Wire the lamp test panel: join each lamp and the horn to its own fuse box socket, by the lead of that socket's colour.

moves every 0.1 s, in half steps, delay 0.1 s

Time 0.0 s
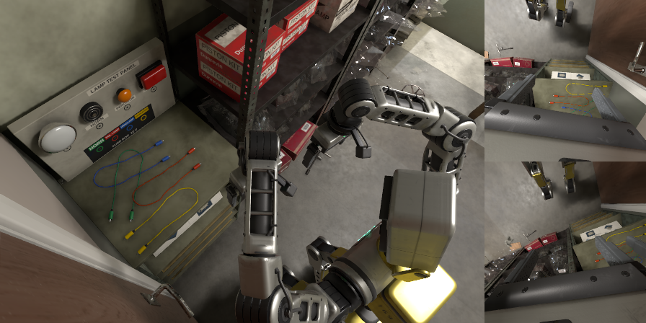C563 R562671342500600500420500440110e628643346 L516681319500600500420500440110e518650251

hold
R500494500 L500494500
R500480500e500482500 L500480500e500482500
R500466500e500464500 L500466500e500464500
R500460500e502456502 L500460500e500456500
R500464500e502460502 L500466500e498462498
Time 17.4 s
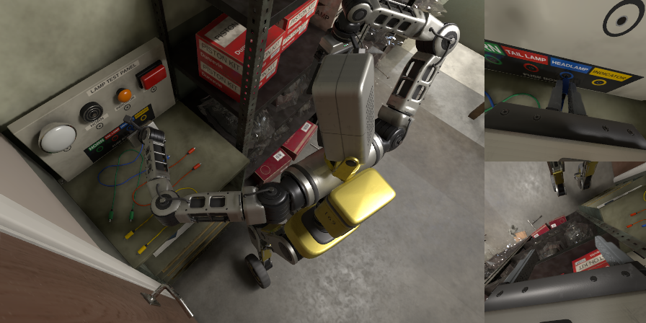C563 R575675420497600501416498446110e645643422 L406763413444564552568500573012e459714317

L489500511
hold
L491498507
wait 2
L485498512
L480498519
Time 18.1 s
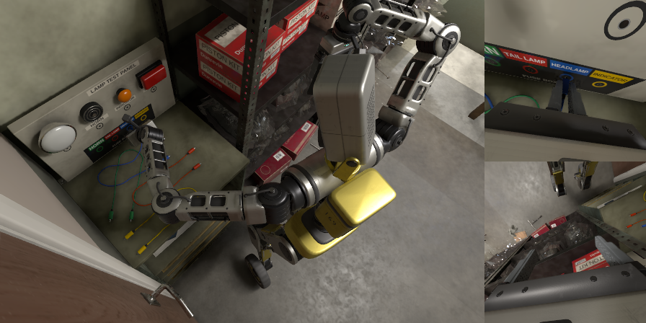C563 R575675420497600501416498446110e645643422 L405763414445565552568500573012e459714319

L476498521
L477498523
L476498521
hold
hold
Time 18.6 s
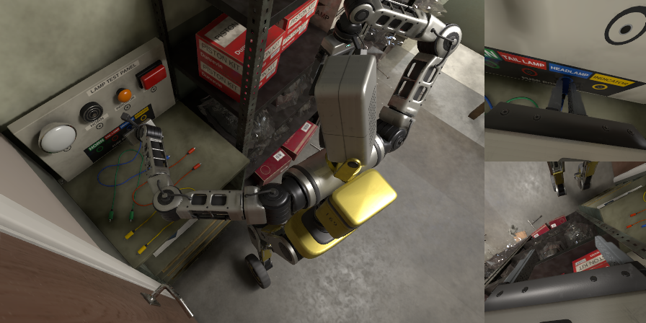C563 R576675419497600501416498446110e645643422 L404763415445566551568500573012e459714321

L486498514
L493498507
L498498502
L502498500
L504498500
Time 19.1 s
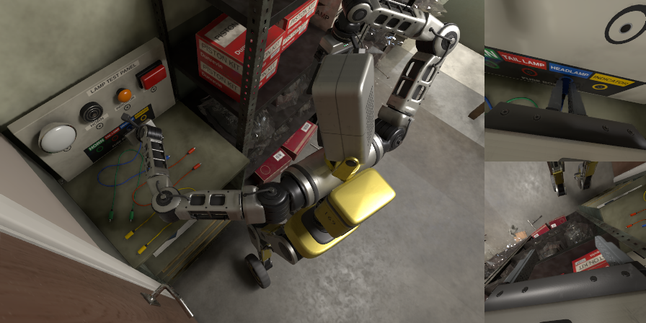C563 R575675420497600501416498446110e645643423 L404763415444565552568500573012e459714319

hold
hold
L502498500500500500500
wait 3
L500500500
hold
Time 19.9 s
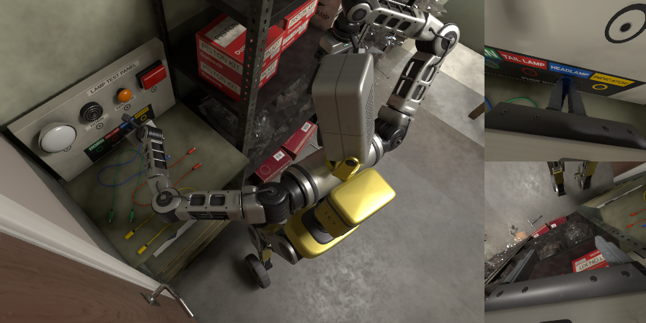C563 R575675420497600501416498446110e645643422 L404763415444565552568500573012e459714319

hold
hold
L500500500500500500511
hold
hold
hold
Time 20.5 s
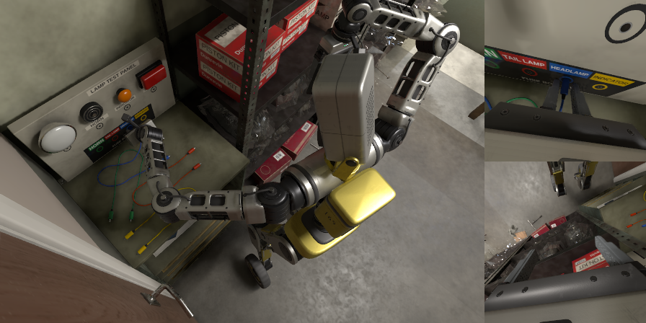C563 R575675420497600501416498446110e645643422 L404763415444565552568500573023e459714319

hold
L505490493
L514476484
L516458466500498500500
L516446446500496500509
L507448427498482498500
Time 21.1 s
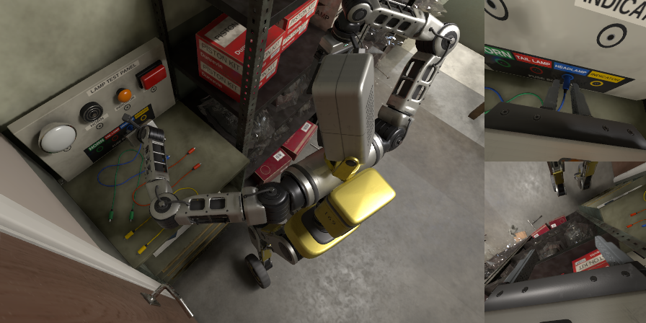C563 R575675420497600500416498446110e645643422 L407756409443564552567500574023e459712314

L495460414495460495500
L487474411495444493500
L484486415495434491500
L482496420495430491500
L484502421497430492500
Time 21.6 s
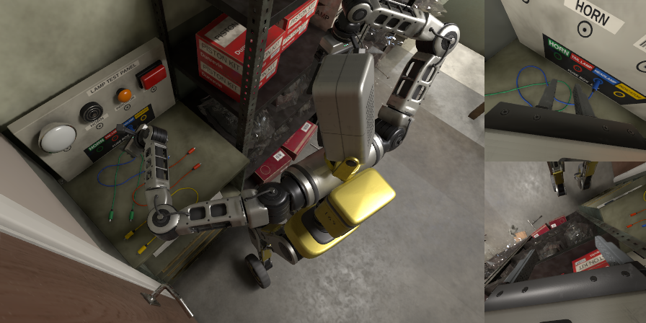C563 R575675420497600501416498446110e645643422 L405748387431570521529500596032e459708305

L484506419499430494500
L484508417499430494500e496496521
L486510419500430496500
L486510419498432500500
L488516421498432502500
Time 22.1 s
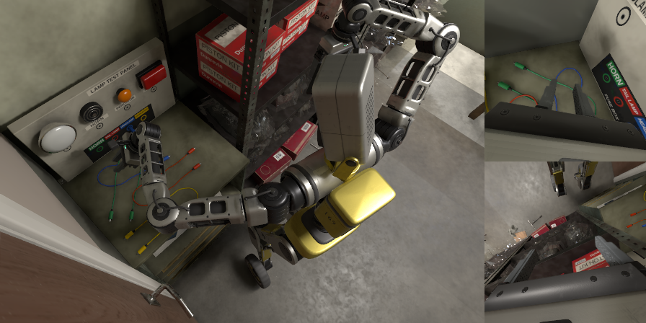C563 R575675420497600501416498446110e645643422 L401750365436573476465501594032e458708309

L489516423498432502500
L491516427497432504500
L491516431495430505500
L494518434493430505500e502502548
L496520438491432505500e503504560
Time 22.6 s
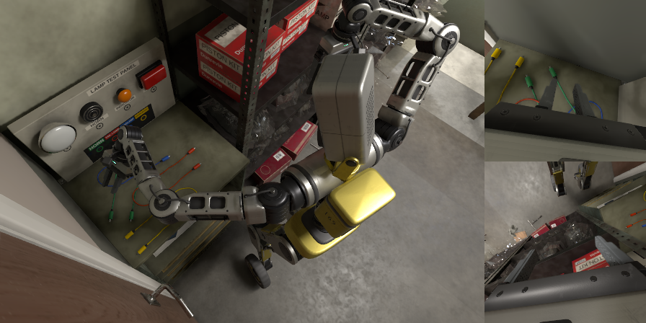C563 R575675420497600501416498446110e645643422 L398755345463570439415501553032e458711317

L497522442491440505500e507508560
L496530448492452503500
L495530462494470503500
L497530478
L499520490498498500500
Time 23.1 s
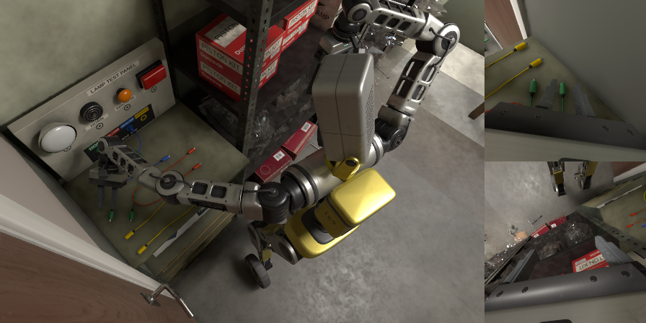C563 R575675420497600501416498446110e645643422 L397762332491564424401500512032e460713332

L499508494
hold
hold
L500502500500500500496
L500514498
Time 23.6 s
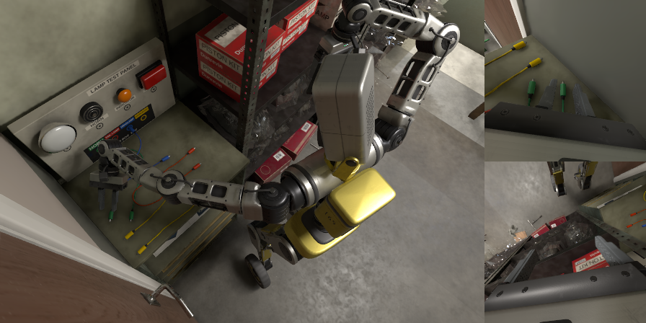C563 R575675420497600501416498446110e645643422 L397764331491564424401500512030e461714333

L499526494
L499534492
L499536492502502502500
L499532492
L499524492500500500500
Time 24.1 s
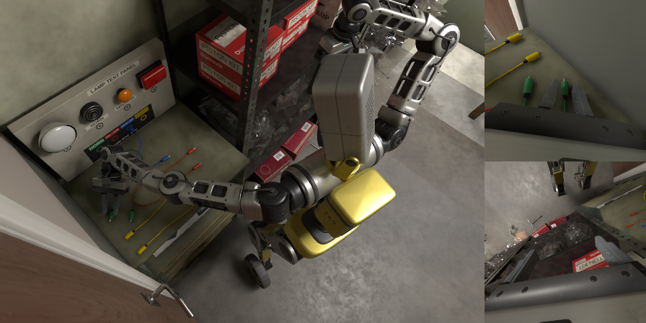C563 R575675420497600500416498446110e645643422 L397771329490564424401500513028e462717334

L500516496
L498508500
hold
L500500500
hold
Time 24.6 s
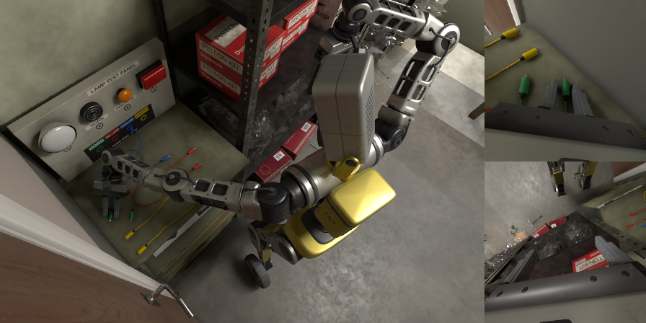C563 R575675420497600501416498446110e645643422 L397774328491564424401500512028e463719337

L500500500500500500472
hold
hold
hold
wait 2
L500484500
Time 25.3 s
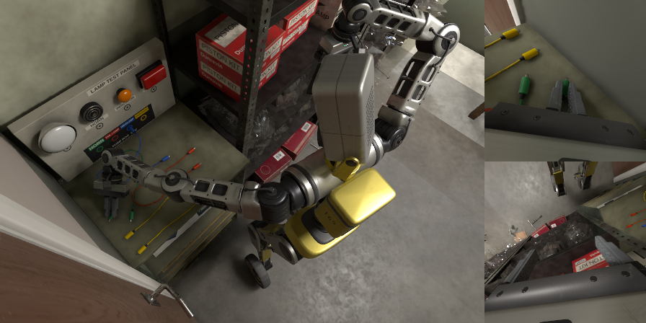C563 R575675420497600501416498446110e645643422 L397774328491564424401500512012e463719337

L500464500502502500500
L500444498502508500500
L502432498504516498500
L499436504505534495500
L494450513507554493500
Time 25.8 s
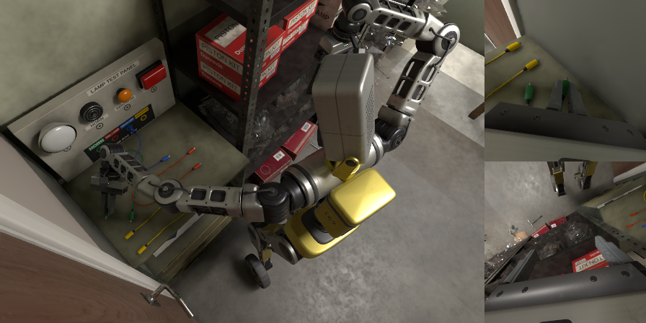C563 R575675420497600500416498446110e645643422 L397763328486565426402500519012e459713324

L491464525507570493500
L490474535507576491500
L489482544505578491500
L488488552503576494500
L487492558501576496500
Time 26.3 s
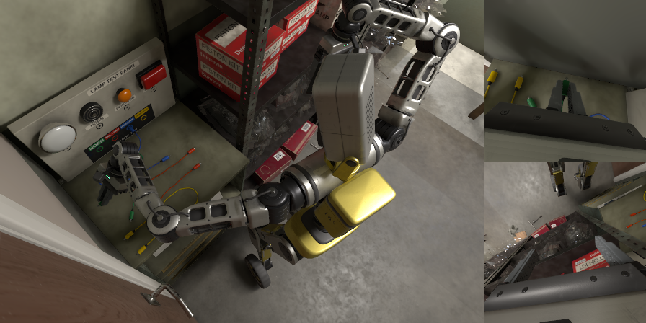C563 R575675420497600500416498446110e645643422 L394753335451572451432504573012e460706302

L488496566500576498500
L486500570500576500500
L487504574500576504500
L487506576503576506500
L490508580505574507500
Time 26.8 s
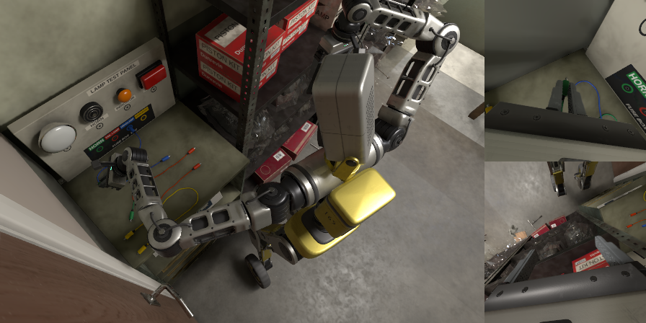C563 R575675420497600500416498446110e645643422 L391753353431572494496504600012e462704293

L488510582507572507500
L488516584509572507500
L488520580509562507500
L487526574507546505500
L487530558504528503500
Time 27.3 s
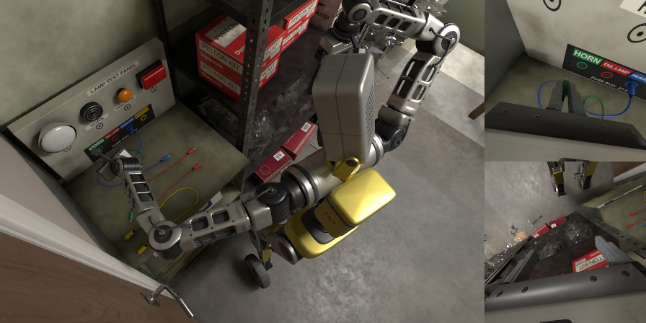C563 R575675420497600501416498446110e645643422 L388756375439566543558501581012e462705293

L488528536
L492520515e495506523
L497510504e497498510
hold
hold
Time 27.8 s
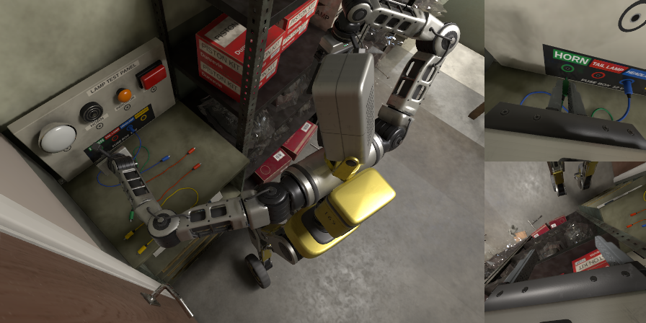C563 R575675420497600501416498446110e645642422 L385762384444564552568500574012e460709301

L491498507
L484498514
L484500516502502500500
L488500514
L489500511
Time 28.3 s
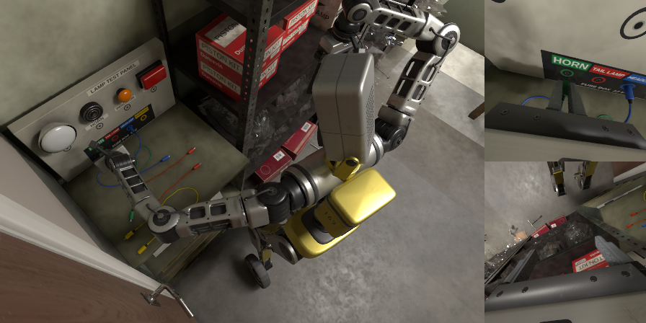C563 R575675420497600500416498446110e645643423 L383762386444564552568500573012e459709304

L487500512
L487500512
L487498512
L486500514
L482500516
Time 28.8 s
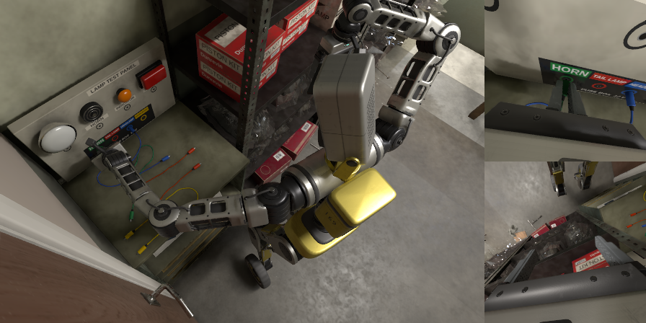C563 R575675420497600501416498446110e645643423 L380762388445565552568500573012e459711309

L480500521
L480500521
hold
hold
L487498512
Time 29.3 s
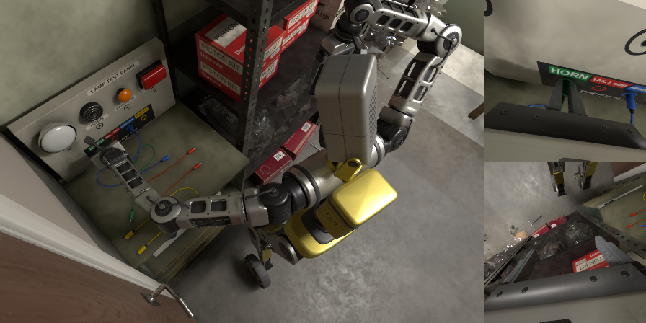C563 R576675419496600501416497446110e645643422 L380762389446566551568500573012e459711312

L495498505
L500498500
L504498498
L504498498
hold
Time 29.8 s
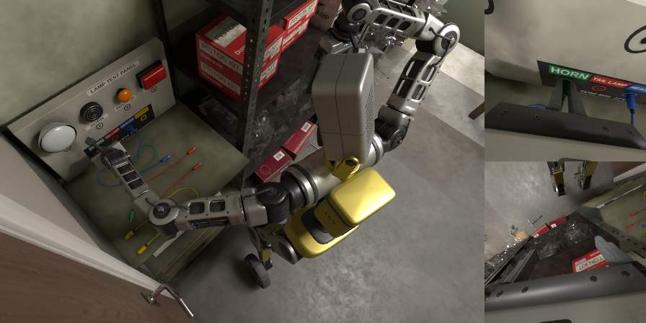C563 R575675420497600500416498446110e645643423 L380762389444564552568500573012e459711309

L504498498500500500500
hold
hold
L502498500500500500500
hold
hold
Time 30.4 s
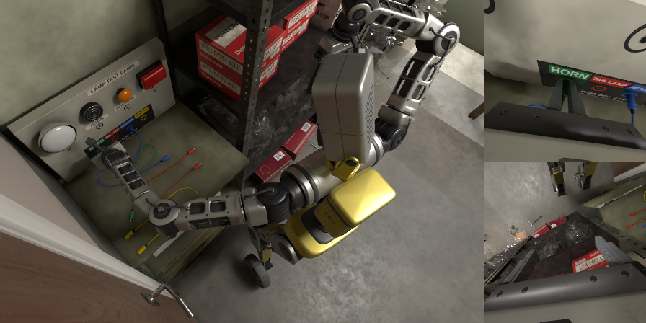C563 R575675420497600501416498446110e645643423 L380762389444564553568500573012e459711309

L502498498
L500500500
hold
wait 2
L500500500500500500511
hold
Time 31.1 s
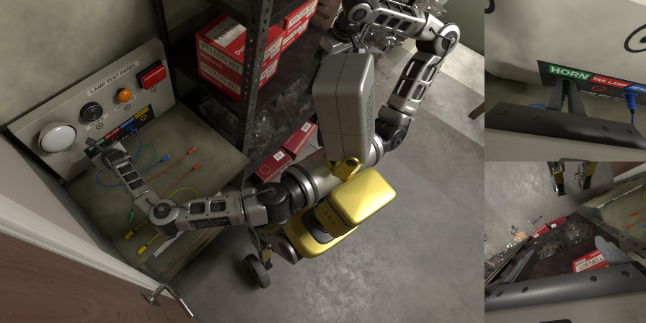C563 R575675420497600501416498446110e645643423 L380762389444564553568500573012e459711309

hold
L507492495
L518478486
L536460479498500500500
L554442481498502498509
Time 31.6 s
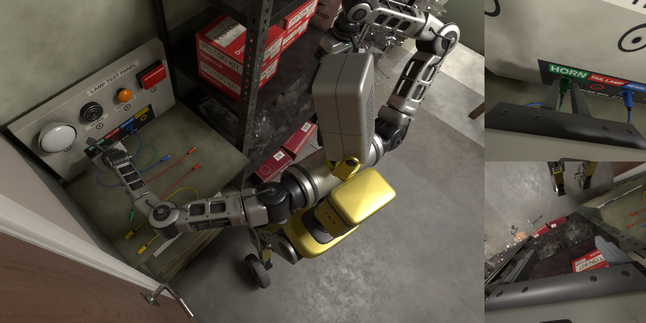C563 R575675420497600500416498446110e645643423 L381760388444564553568500573023e459710306

L571442487491518495500
L584456494482538488500
L587476499476554485500
L581488504474566487500
L575500505477572491500
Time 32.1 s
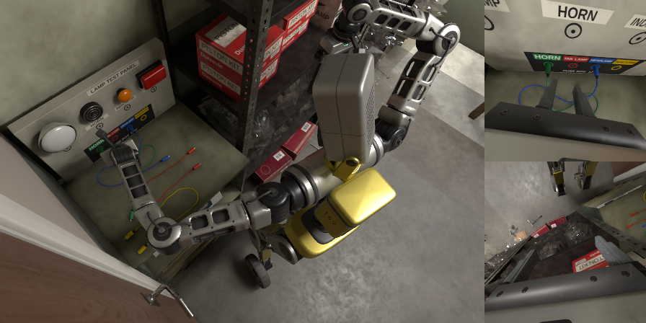C563 R575675420497600500416498446110e645643423 L400748385461573556584503555032e461703294

L573506505479574494500
L571514505488574497500
L567518506496576499500
L563522504506576497500
L559524503513576494500
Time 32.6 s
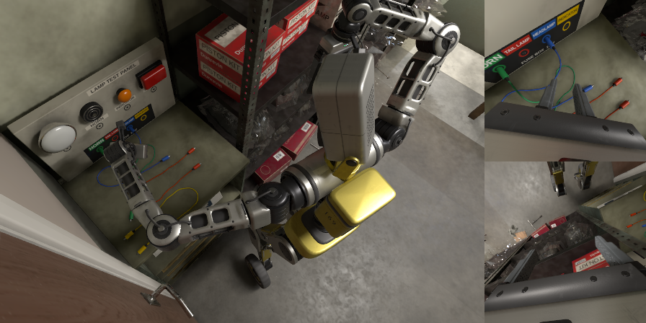C563 R575675420497600501416498446110e645643423 L420750386503583556599503489032e461704297

L553524502519574488500
L546526500520572483500
L540530499520562481500
L534534498518550482500
L522534497510532487500
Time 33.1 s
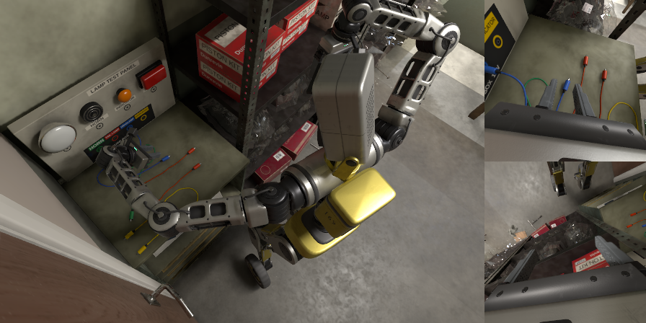C563 R575675420497600501416498446110e645643422 L434757387549570552572500431032e459711309

L510534497503516496500
L504524498
L502510500500500500500
L500502500
hold
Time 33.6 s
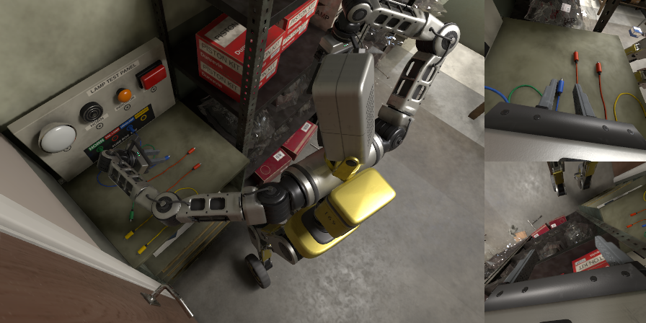C563 R575675420497600501416498446110e645643423 L437764386561564547561500421032e459716317

L500500500500500500491
L500508502
L503520506500498500500
L505532509
L505538509500498500500
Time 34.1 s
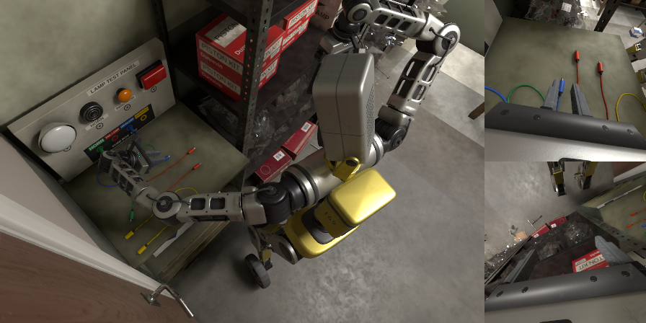C563 R575675420497600501416498446110e645643423 L437766387561564547561500421023e460716317

L505534509
L507528505
L504518503
L502510502
L500504502
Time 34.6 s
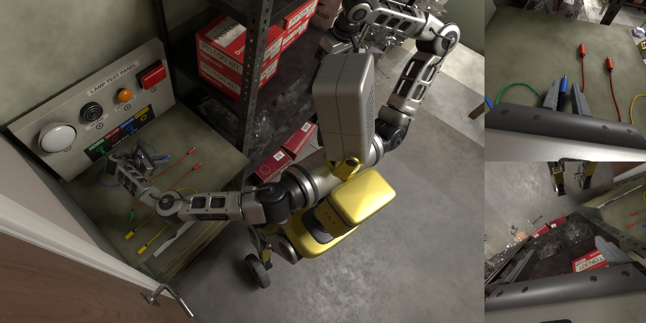C563 R575675420497600501416498446110e645643423 L439774388560564548562500421023e461720320

hold
L500500500
L500500500500500500477
hold
hold
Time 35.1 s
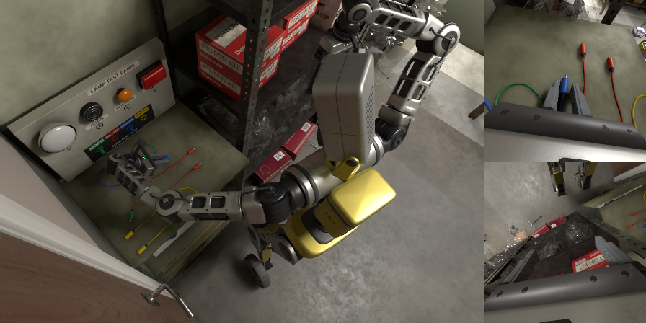C563 R575675420497600501416498446110e645643423 L439774389560564548562500421013e461720320

hold
hold
hold
L500484500e497482490
L500462500500498500500e493476479
L498436498498490502500
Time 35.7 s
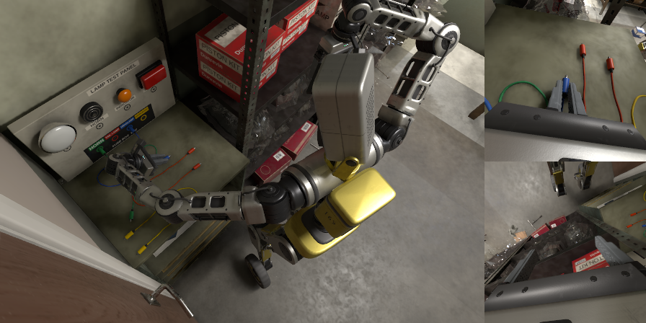C563 R575675420497600501416498446110e645643423 L439773389560564548562500421012e460719319

L493422495497476504500
L480428488493454507500
L466446484491436507500
L453460478491428505500
L442470471493426505500
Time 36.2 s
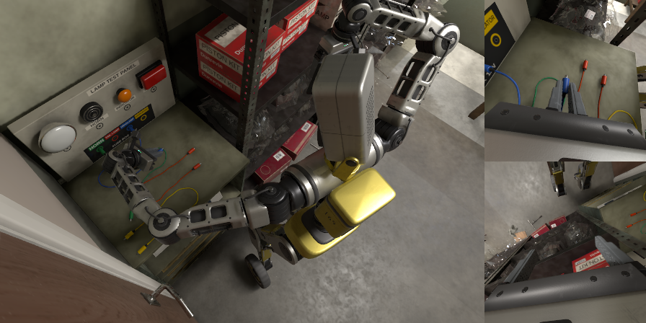C563 R575675420497600500416498446110e645643422 L434756387539570560584500445012e460709300

L433476464494428503500
L424478459498430500500
L418480456502432500500
L414482454504432500500
L410484455506432501500
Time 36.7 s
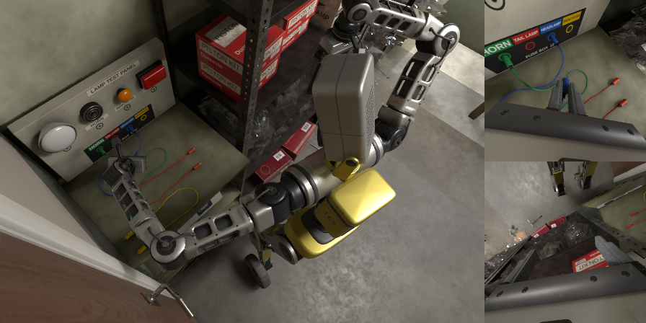C563 R575675420497600500416498446110e645643422 L416749377493572569600501509012e465701284

L408486455508434503500
L404486457511438505500
L402486460509442505500
L410488471507454505500
L419490482505470505500
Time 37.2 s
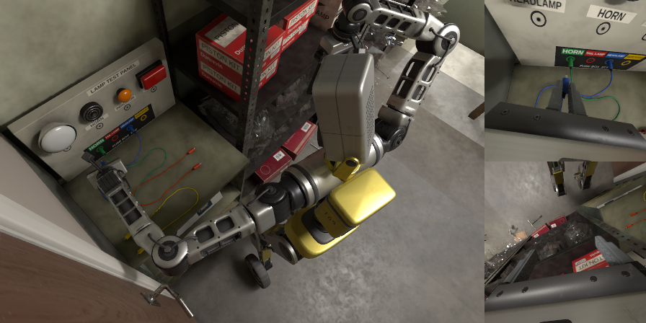C563 R575675420497600501416498446110e645643422 L390745365453567558578500563012e467700282

L441492495502484504500
L463496507
L483498508
hold
hold
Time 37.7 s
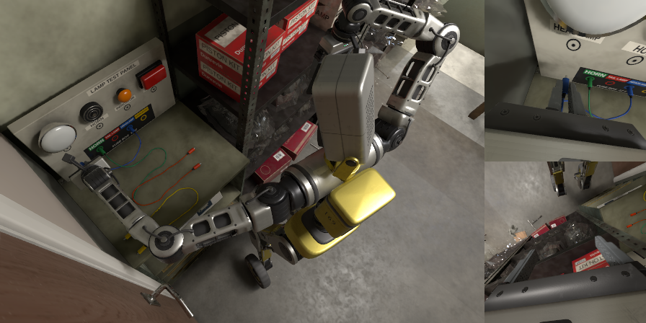C563 R575675420497600501416498446110e645643422 L376743363443564552568501573012e463703289

hold
L491488507
L484474516
L480466521e488496530
L480466521
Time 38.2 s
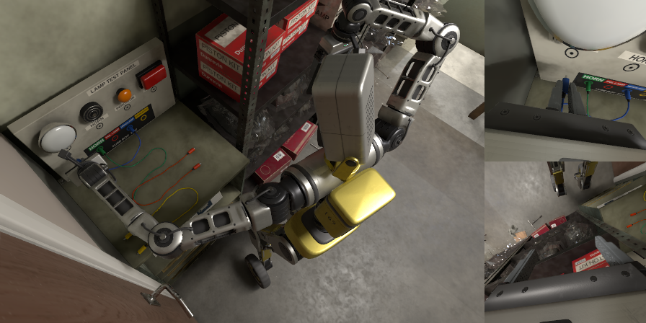C563 R575675420497600501416498446110e645643422 L374740366444564552568500573012e462704292

L478472519502500500500
L480484519
L484492516
L487498512
L487500510
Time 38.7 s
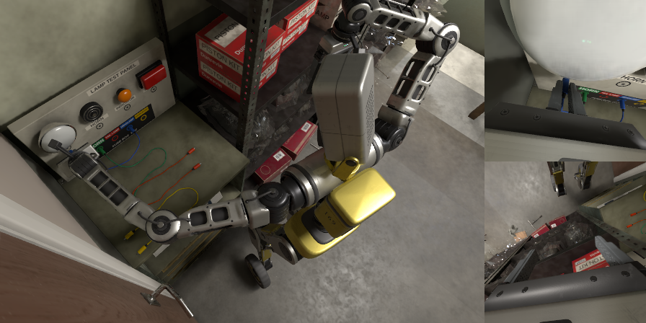C563 R575675420497600501416498446110e645643422 L369735370444564552568500573012e460704300

L487500512
L489500511
L489500511
L486500514
L484500516
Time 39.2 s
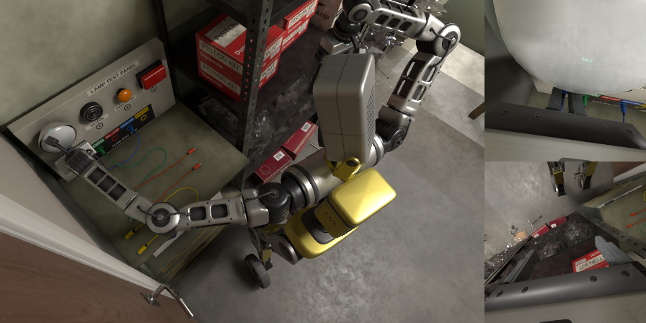C563 R575675420497600501416498446110e645643422 L367735372444565552568500573012e459704306

L480500519
L480500519
L480500519
hold
hold
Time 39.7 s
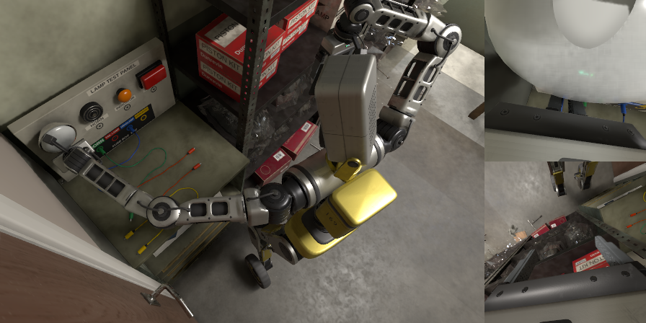C563 R576675419496600501416497446110e645643422 L366735373446566551568499573012e458704311

L487498512
L495498505
L502498500
L506498497
L506498497
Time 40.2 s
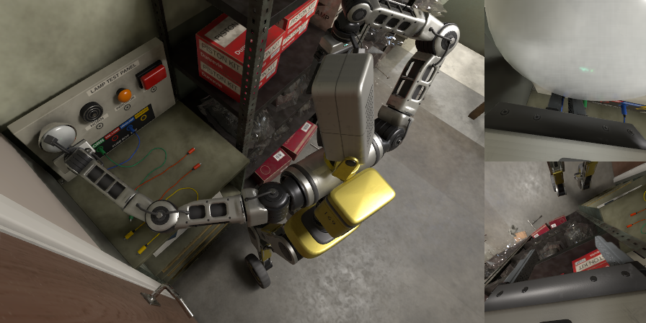C563 R575675420497600500416498446110e645643422 L366735373444565552568500573012e458704307

hold
L506498497
hold
L502498500500500500500
hold
L502498498
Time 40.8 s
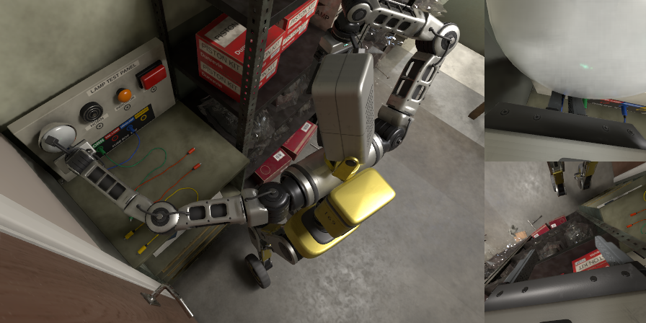C563 R575675420497600501416498446110e645643422 L366735373443564552568500574012e458704306

hold
L500498500
hold
hold
hold
L500498500500500502511
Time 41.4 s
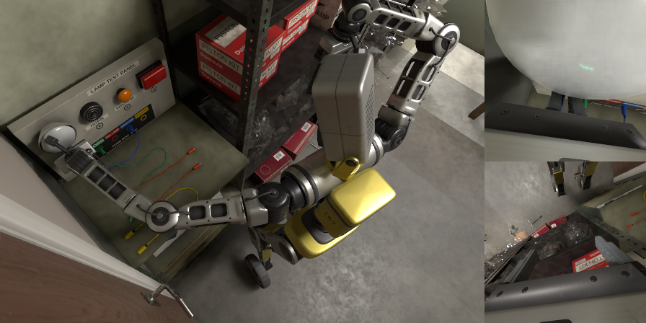C563 R575675420497600501416498446110e645643422 L366735373444564552568500574012e458704307

hold
L502502498500500500500
L509496493500500498500
L522482485500502498500
L548472480500504498500
